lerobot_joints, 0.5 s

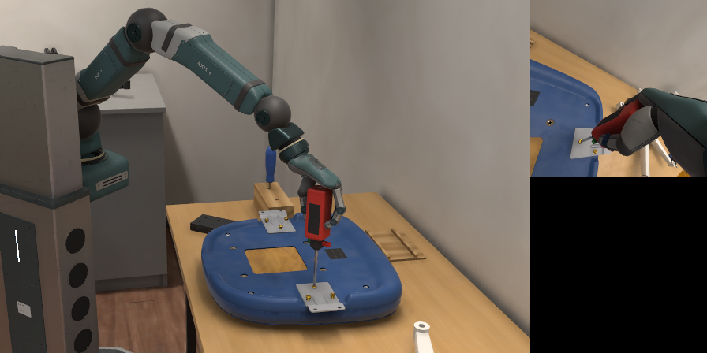R joints 92 39 79 23 -13, 49 -690 219, -13 -3 -99, 15 -99 1, 34, tips 24 21 124, 20 71 125, 4 70 125. Torso joints 560. Base. Camera -1139 -1266 787, 81 48 -34, 52 -85 3
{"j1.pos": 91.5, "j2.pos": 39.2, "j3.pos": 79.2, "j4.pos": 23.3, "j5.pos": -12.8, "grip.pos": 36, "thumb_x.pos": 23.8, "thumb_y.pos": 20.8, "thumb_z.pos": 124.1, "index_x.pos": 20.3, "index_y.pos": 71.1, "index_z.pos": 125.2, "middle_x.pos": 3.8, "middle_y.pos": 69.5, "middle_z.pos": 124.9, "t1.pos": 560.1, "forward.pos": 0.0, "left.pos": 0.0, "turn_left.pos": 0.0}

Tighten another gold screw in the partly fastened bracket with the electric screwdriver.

{"j1.pos": 90.9, "j2.pos": 38.6, "j3.pos": 78.8, "j4.pos": 24.9, "j5.pos": -17.1, "grip.pos": 21, "thumb_x.pos": 21.5, "thumb_y.pos": 58.9, "thumb_z.pos": 110.1, "index_x.pos": 20.2, "index_y.pos": 45.1, "index_z.pos": 116.1, "middle_x.pos": 4.1, "middle_y.pos": 57.4, "middle_z.pos": 119.9, "t1.pos": 560.3, "forward.pos": 0.0, "left.pos": 0.0, "turn_left.pos": 0.0}
